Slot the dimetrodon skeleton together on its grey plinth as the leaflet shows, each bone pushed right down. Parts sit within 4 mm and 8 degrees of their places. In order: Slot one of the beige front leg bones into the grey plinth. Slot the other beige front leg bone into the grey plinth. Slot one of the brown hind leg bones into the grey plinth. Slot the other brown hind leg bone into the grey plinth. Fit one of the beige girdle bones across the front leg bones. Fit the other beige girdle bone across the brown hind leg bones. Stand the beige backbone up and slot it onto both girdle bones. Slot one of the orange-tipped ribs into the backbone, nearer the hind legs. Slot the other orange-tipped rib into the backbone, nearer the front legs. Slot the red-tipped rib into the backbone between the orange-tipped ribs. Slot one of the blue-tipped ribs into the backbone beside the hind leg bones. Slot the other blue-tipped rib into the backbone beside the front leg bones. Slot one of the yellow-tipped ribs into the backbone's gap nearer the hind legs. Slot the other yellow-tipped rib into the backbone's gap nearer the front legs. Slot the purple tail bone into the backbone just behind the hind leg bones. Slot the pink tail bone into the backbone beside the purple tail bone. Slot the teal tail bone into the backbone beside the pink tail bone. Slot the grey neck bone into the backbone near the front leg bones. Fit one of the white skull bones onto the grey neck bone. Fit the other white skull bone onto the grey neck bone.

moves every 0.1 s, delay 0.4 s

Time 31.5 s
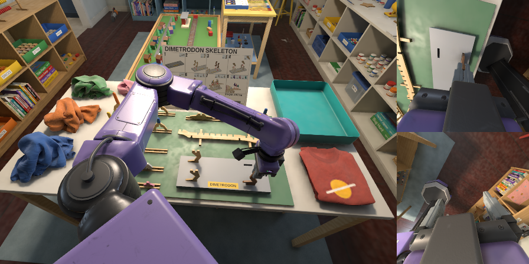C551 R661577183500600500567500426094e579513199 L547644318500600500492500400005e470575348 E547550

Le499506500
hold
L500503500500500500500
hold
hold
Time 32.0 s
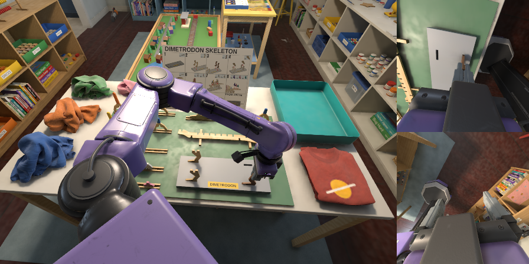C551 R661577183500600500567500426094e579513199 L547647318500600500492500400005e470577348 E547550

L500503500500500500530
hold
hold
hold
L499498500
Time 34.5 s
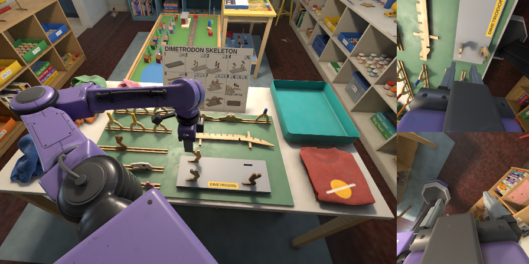C551 R661577183500600500567500426094e579513199 L489630340501600501492501400035e406577324 E547550

L436504519
L436506518
L435509517
L436512517e496516469
L438516516500499500500e499520474
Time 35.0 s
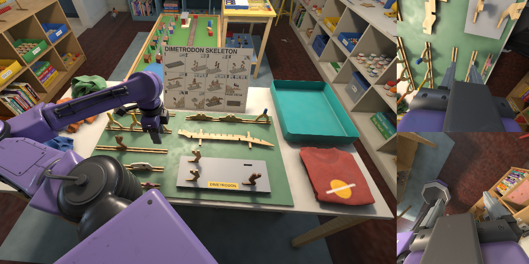C551 R661577183500600500567500426094e579513199 L464631348500600501492501400035e392580301 E547550

L442522514
L455529510
L469534507500500501500
L484530504
L493522502
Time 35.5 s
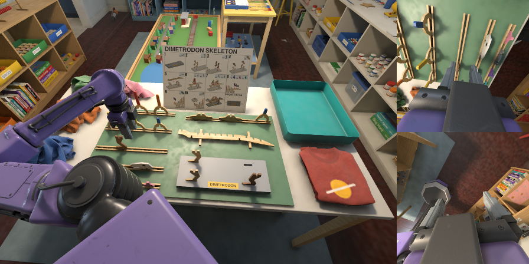C551 R661577183500600500567500426094e579513199 L434635357500600501492501400035e389586286 E547550

L499512500
hold
hold
L500500500
hold
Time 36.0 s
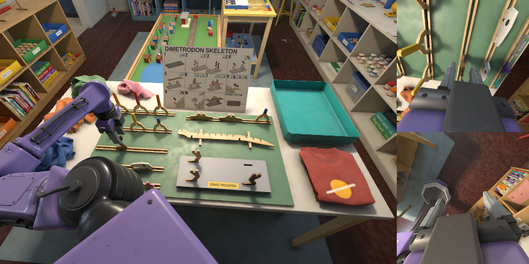C551 R661577183500600500567500426094e579513199 L421647360500600500492500400035e390593282 E547550

L500500500500500500465
hold
hold
hold
L500498500
L500492500e500500501
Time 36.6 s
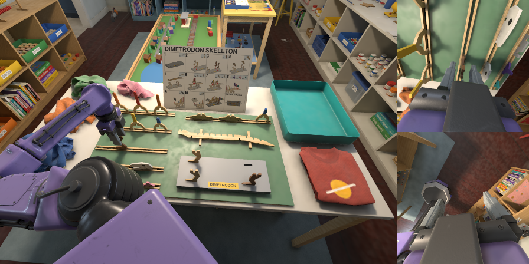C551 R661577183500600500567500426094e579513199 L421649360500600500492500400024e390593282 E547550

L501482500e499495502
L509469499e497487504
L520459497e496479509
L537460494e497476516
L551467491e499478522
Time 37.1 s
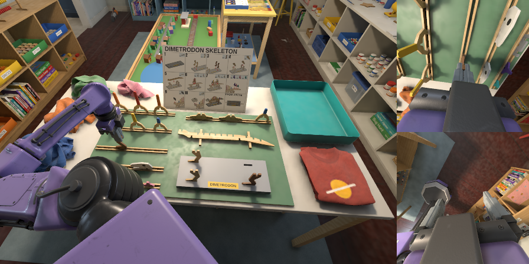C551 R661577183500600500567500426094e579513199 L421647360500600500492500400005e390593282 E547550

L562477490
L566484490
L568489489
L568492489
L568495488
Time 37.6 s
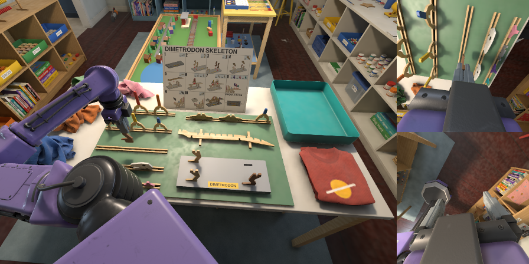C551 R661577183500600500567500426094e579513199 L434632358500600501492501400005e389586286 E547550

L568497489
L569498489
L569499489
L569500489
L569500488
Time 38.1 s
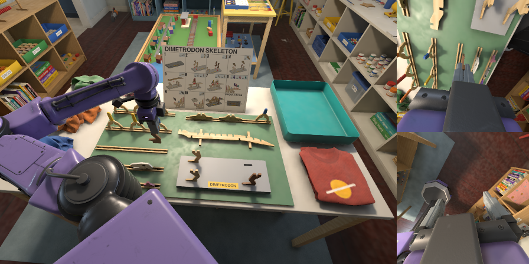C551 R661577183500600500567500426094e579513199 L464627353499600500492500400005e393578304 E547550

L569501488
L569502488
L569503489
L569504489
L568506489
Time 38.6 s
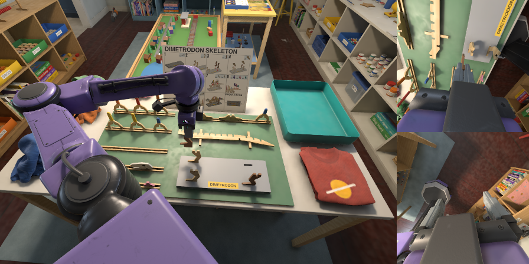C551 R661577183500600500567500426094e579513199 L494627348499600500492500400005e410575328 E547550

L568508488
Re499500500 L567511488e567502514
L565515489e564506509
L555523491
L542528493
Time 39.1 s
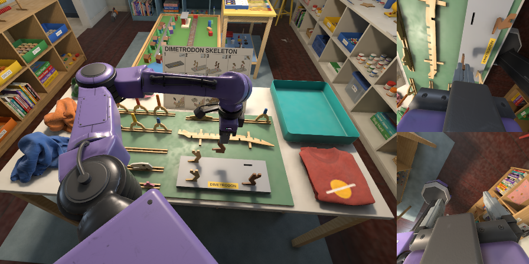C551 R661577183500600500567500426094e579513199 L523629342499600500492500400005e437572345 E547550

L524528497
L510522499
L502513501
hold
hold
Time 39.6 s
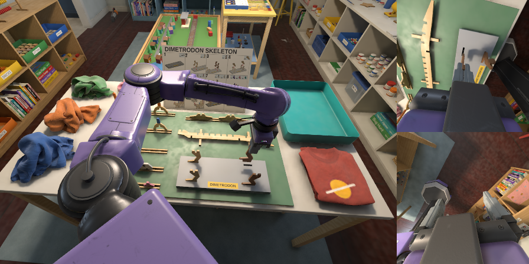C551 R661577183500600500567500426094e579513199 L547638338499600500492500400005e463575349 E547550

hold
L500503501
L500505501
L500507501
L500507501
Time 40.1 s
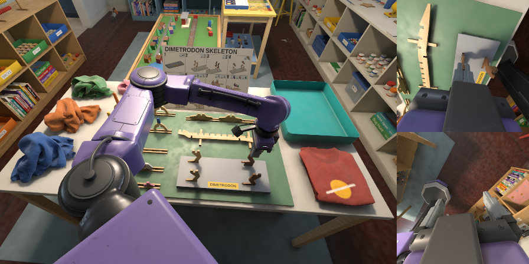C551 R661577183500600500567500426094e579513199 L549643337500600500492500400005e466577348 E547550

L500508500
L500509500
L500508500
L500507500e500505500
Le499504500
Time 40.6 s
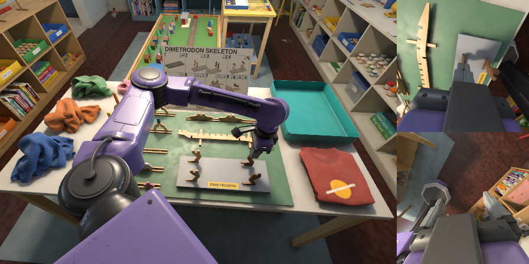C551 R661577183500600500567500426094e579513199 L549645338500600500492500400005e467578348 E547550

hold
hold
hold
hold
L500503501500500500530
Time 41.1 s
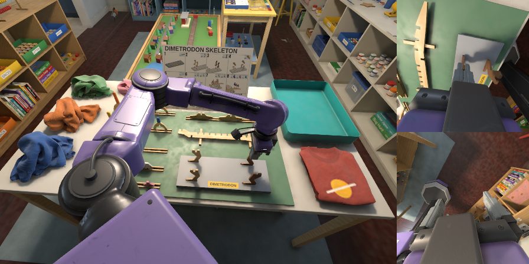C551 R661576183500600500567500426094e579513199 L549646338500600500492500400005e467578348 E547550

hold
hold
L500499500
L500498499
L500492499
L499484501
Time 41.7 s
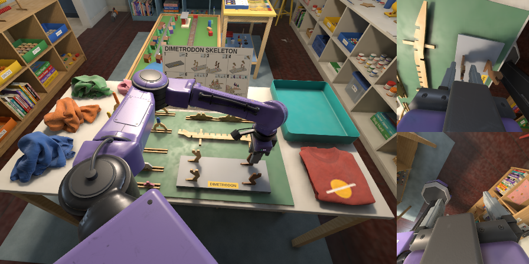C551 R661577183500600500567500426094e579513199 L549647338500600500492500400035e467579348 E547550

L494472507
L488465514500500501500e485487501
L479465527e477490501
L471472539
L465482549500500501500
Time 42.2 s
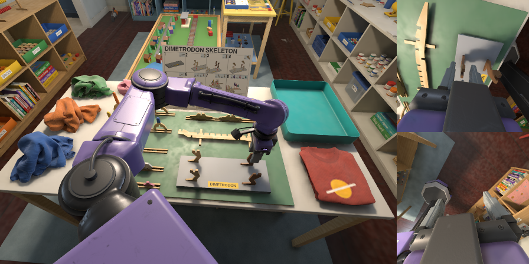C551 R661577183500600500567500426094e579513199 L549645338500600500492500400035e466578348 E547550

L462490552500500502500
L462497554e473502498
L463502554
L463507553500500502500
L463510553
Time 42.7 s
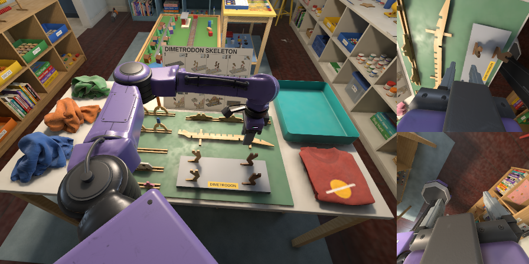C551 R661577183500600500567500426094e579513199 L540633351500600500492500400035e456574349 E547550

L463514552
L464518552501500501500e490507497
L464523550501500502500e496509499
L466527548e499511499
L468534544
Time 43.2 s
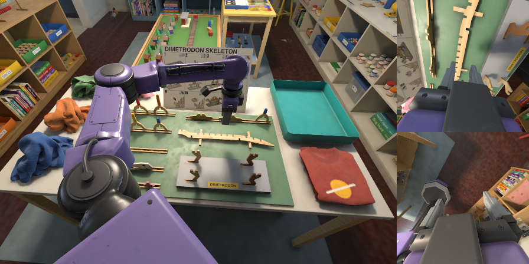C551 R661577183500600500567500426094e579513199 L524633374497600500492500400035e446574347 E547550

L472540539
L479544528
L487542518
L494534508
L498523503501500500500
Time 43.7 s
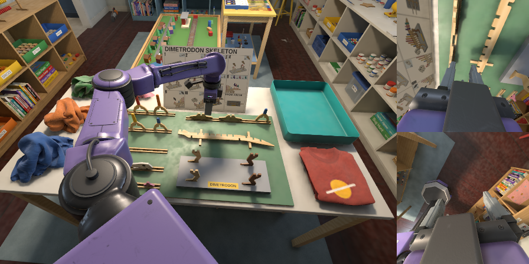C551 R661577183500600500567500426094e579513199 L508644396495600500492499400035e444578347 E547550

L500512500
hold
hold
hold
hold
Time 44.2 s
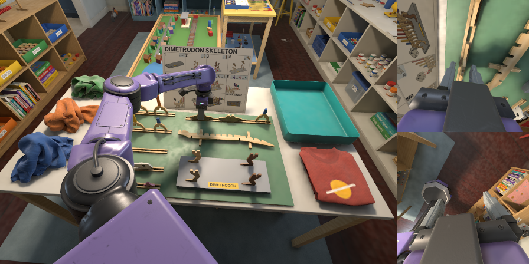C551 R661577183500600500567500426094e579513199 L502660404495600500492500400035e447583347 E547550

L500500500500500500465
hold
hold
hold
L501496500
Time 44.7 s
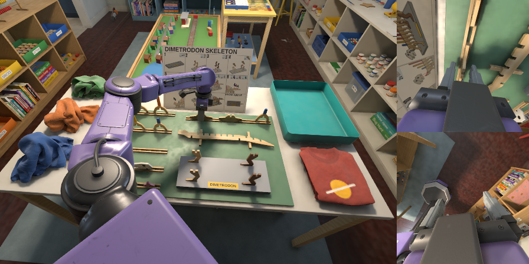C551 R661577183500600500567500426094e579513199 L502662404495600501492500400030e448583347 E547550

L501488500
L500477496500497500500
L499465490500492500500e485491498
L498460483500486500500
L497462477500481500500
L497467473499478500500
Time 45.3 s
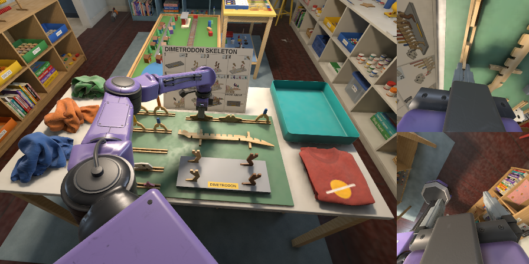C551 R661577183500600500567500426094e579513199 L502660404495600501492500400005e447583347 E547550

L497472470499477500500
L497474468499476500500
L497476466499476501500
L497478464499476501500
L497480463499477500500
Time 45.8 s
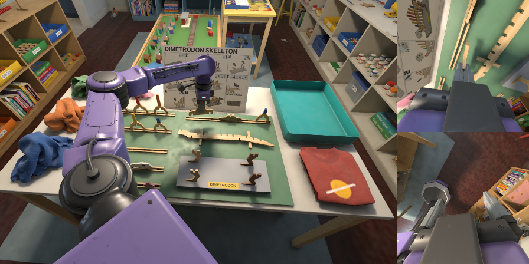C551 R661577183500600500567500426094e579513199 L502645397495600501513501401005e439578345 E547550

L497482463499477500500
L496483462499476500500
L496485461499476500500
L497486461499476500500
L497488460499477500500
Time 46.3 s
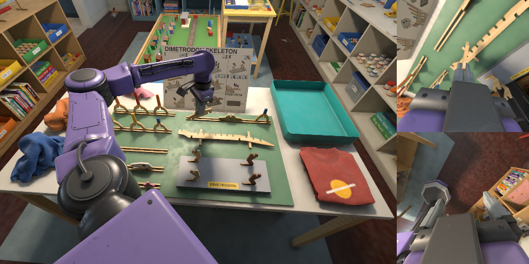C551 R661577183500600500567500426094e579513199 L500634382496600499547501412005e430574342 E547550

L497489460499477500500
L496490460499476500500
L496491459499476500500
L496493459499476501500
L497496459499476501500
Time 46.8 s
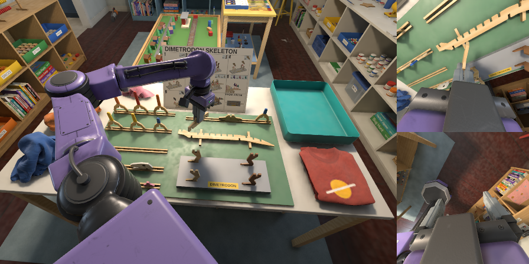C551 R661577183500600500567500426094e579513199 L499628367497600497573500431005e422573338 E547550

L497499458499477500500
L497503458499477500500
L497511461499480500500
L497522467499485500500
L498527478500491500500
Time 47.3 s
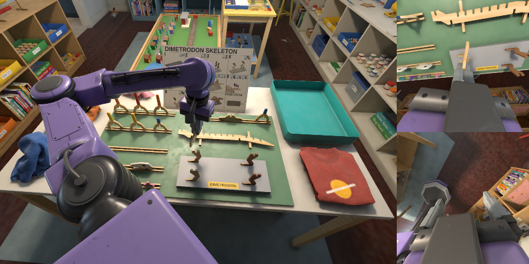C551 R661577183500600500567500426094e579513199 L497624350498600496592500461005e416574334 E547550

L499525488
L500516496
L500508499
hold
hold
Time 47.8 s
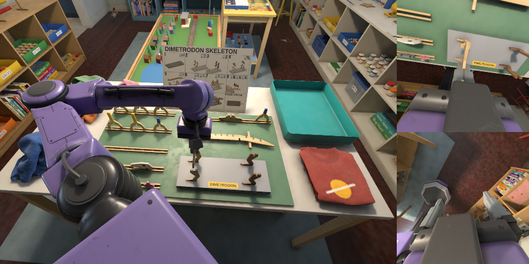C551 R661577183500600500567500426094e579513199 L496630332499600495600501491005e412575331 E547550

hold
L500503500500499500500
L500506500
L500510500
L500513500
L500514500
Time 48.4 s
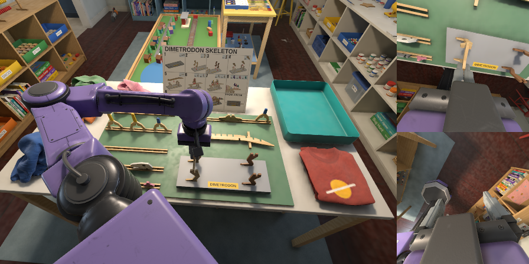C551 R661577183500600500567500426094e579513199 L496634331499600495600500492005e412575331 E547550

L500514500
L500512500
L500509500
L500506500
hold
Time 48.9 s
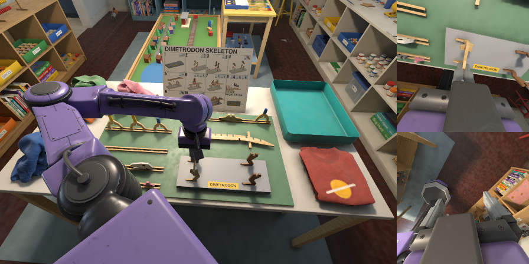C551 R661577183500600500567500426094e579513199 L496638331499600495600500493005e413576331 E547550

L499502500500500500500
hold
hold
L499503500500500500530
hold
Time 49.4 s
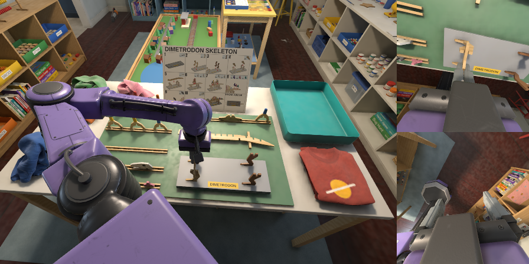C551 R661577183500600500567500426094e579513200 L496642331500600495600500493005e413576332 E547550

L500501500
hold
L500498500
L500492500
L501484501500501500500
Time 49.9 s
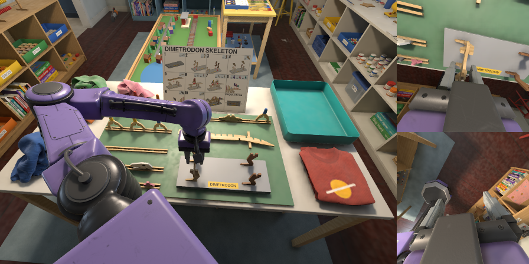C551 R661577183500600500567500426094e579513199 L496643331500600495600500493035e413576331 E547550

L504471507500504500500
L508462514500509500500
L513461522500514500500
L517466528500519500500
L519473532500521500500
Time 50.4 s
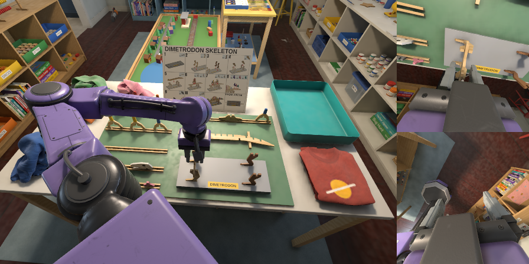C551 R661577183500600500567500426094e579513199 L496639331500600495600500492035e413576331 E547550

L520478535501522499500
L521483537501522499500
L522487538501522499500e526497516
L523492539501522499500e529499516
L524497539501522499500
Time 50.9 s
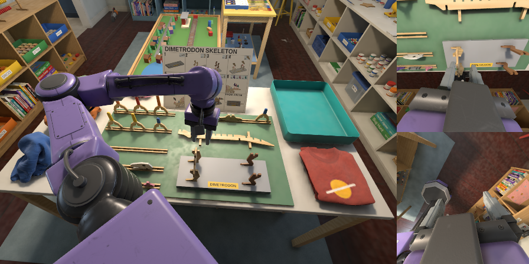C551 R661577183500600500567500426094e579513199 L501625341499600495596500471035e418573335 E547550

L524501540501522499500
L523505539501522499500
L522509539501522499500
L522513539502522499500
L522516538502522499500e530508509
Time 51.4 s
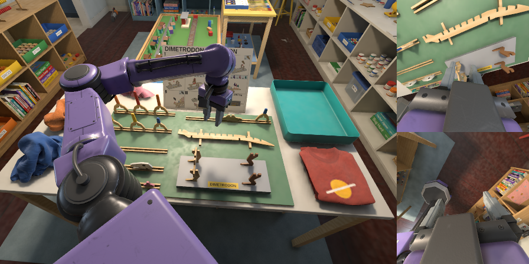C551 R661577183500600500567500426094e579513199 L512620359499600496579499438035e430572342 E547550

L521519537502522499500e531510508
L520523535501522499500e531512505
L519525534501522499500e530513504
L519528532502522499500
L518531531502523499500
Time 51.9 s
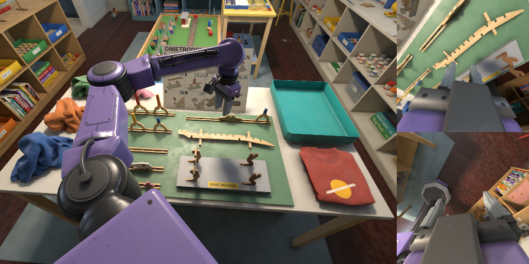C551 R661577183500600500567500426094e579513199 L522624376499600497554499416035e443572347 E547550

L516533529502523499500
L515536527502522499500
L514539525502521499500
L513543523502519499500
L510545519501514499500e531523492
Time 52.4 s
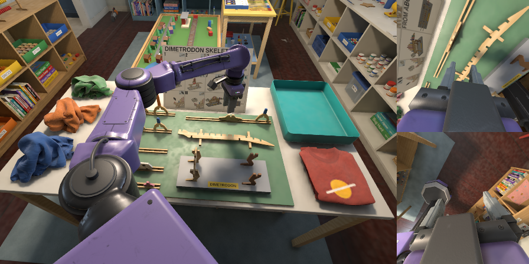C551 R661577183500600500567500426094e579513199 L531636390499600498522498402035e458578348 E547550

L507544513501508500500
L503536507501504500500
L501525504
L500513502
hold
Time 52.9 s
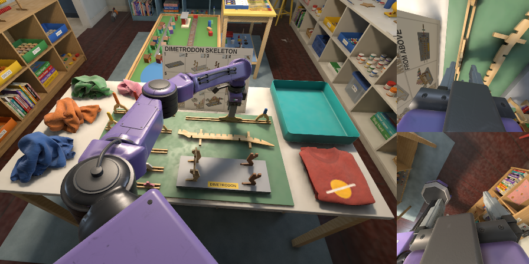C551 R661577183500600500567500426094e579513199 L537653400500600499494499400035e473585347 E547550

hold
hold
L500500500501500500465
hold
hold
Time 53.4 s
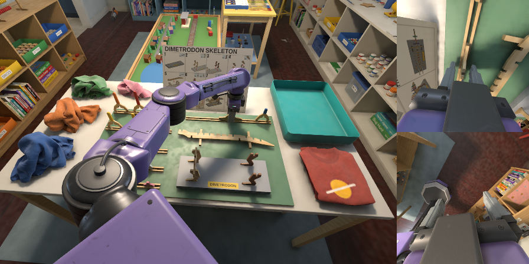C551 R661577183500600500567500426094e579513199 L537662401500600500492500400035e478590345 E547550

L499500500
L499499500
L499492500
L500483499500499500500
L501469494500494500500
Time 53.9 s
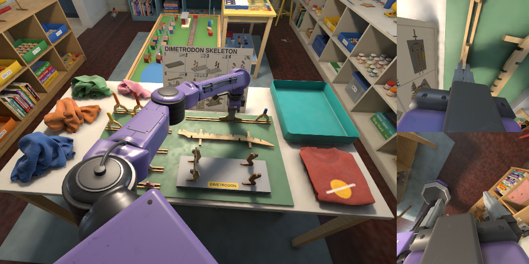C551 R661577183500600500567500426094e579513199 L538662401500600501492501400005e478590345 E547550

L502459489499489500500
L502456482499483500500e480483506
L503460477499480500500
L504465473500478500500
L505468471499477500500
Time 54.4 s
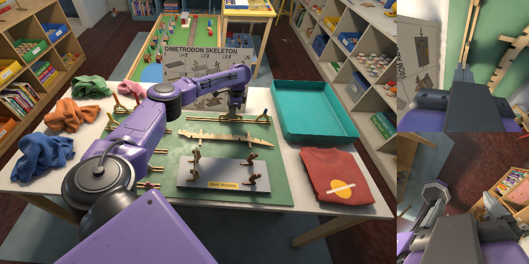C551 R661577183500600500567500426094e579513199 L538655400500600501496501400005e475588346 E547550

L505470468499476500500
L505472466499476500500
L505475464499476500500e489489501
L505477463499476500500
L506479462499476500500
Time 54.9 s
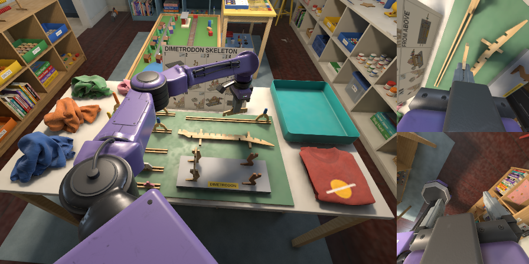C551 R661577183500600500567500426094e579513199 L539638390500600501526501404005e467580348 E547550

L506481461499477501500
L507483459499477500500
L506486459499476500500
L506488458500476500500e500492500
L506490458499476500500
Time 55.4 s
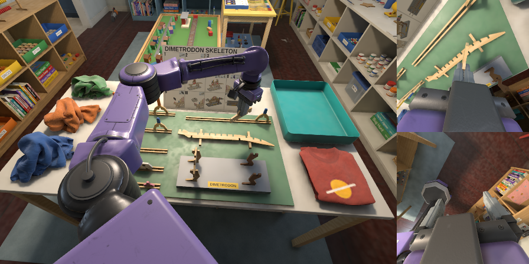C551 R661577183500600500567500426094e579513199 L541628374500600501559500419005e461574349 E547550

L507493457499477500500
L507496457499477500500
L507499457500477500500
L507502457500476500500
L506507457500477500500e510496499
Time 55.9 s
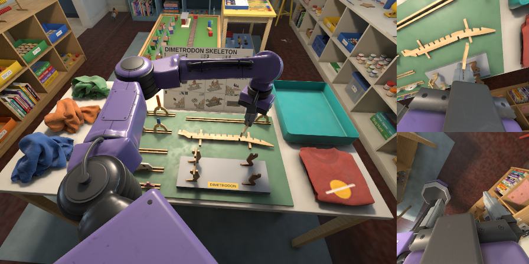C551 R661578183500600500567500426094e579513199 L544623356500600500584500445005e460570349 E547550

L506514458499478500500e513500499
L505523464499482500500e511506500
L505530471499487500500
L503529483
L501523492
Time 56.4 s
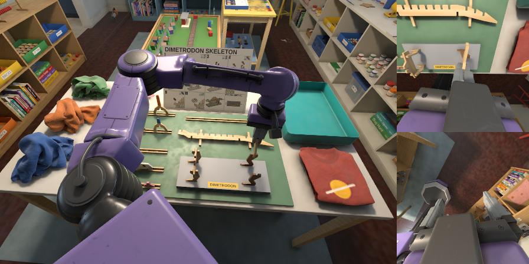C551 R661577183500600500567500426094e579513200 L547623337500600501597500478005e463566348 E547550

L500513498
hold
hold
hold
L500502500
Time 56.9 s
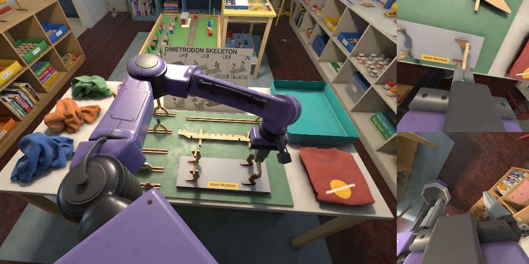C551 R661577183500600500567500426094e579513199 L548634328500600500600500492005e467569348 E547550

L500505501
L499509501
L499512500
L500514500
L500514500e501508500
L500512500e501507500
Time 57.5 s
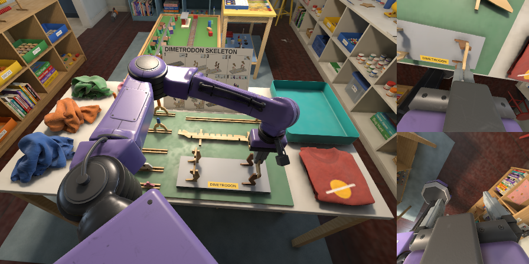C551 R661577183500600500567500426094e579513199 L548636328500600500600500492005e468569348 E547550

L500509500e498507501
hold
L500502500
hold
hold
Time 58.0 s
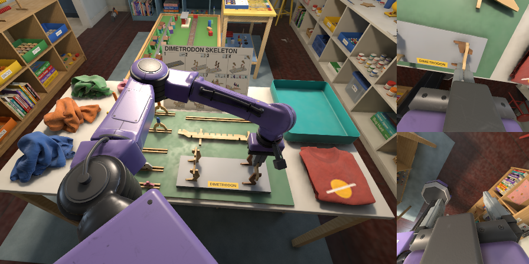C551 R661576183500600500567500426094e579513199 L548641328500600500600500492005e468571348 E547550

hold
L499501500500500500530
hold
hold
hold
L500496500
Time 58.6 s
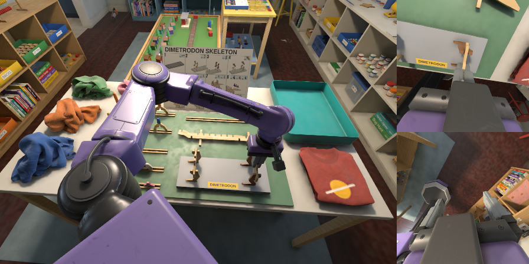C551 R661578183500600500567500426094e579513200 L548643328500600500600500492005e468573348 E547550

L500488500
L499479503500503500500
L497470507500508500500
L494470513499515501500e491491500
L491476519499519501500e489496500
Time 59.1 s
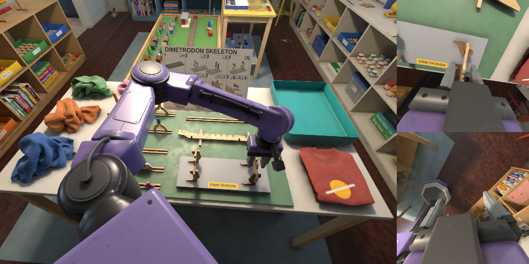C551 R661578183500600500567500426094e579513199 L548643328500600500600500492035e468573348 E547550

L488485524499522502500e486503501
L487492527499523502500
L486497527499523502500
L485501527499523502500
L486502527499523502500
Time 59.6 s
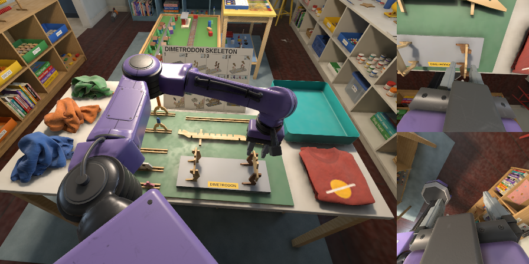C551 R661577183500600500567500426094e579513199 L546631333499600499597501474035e465569348 E547550

L486505527499523502500
L486507527499523502500
L485508527499523502500e491511500
L485509526499523501500e491509499
L486511526499522501500e491509500
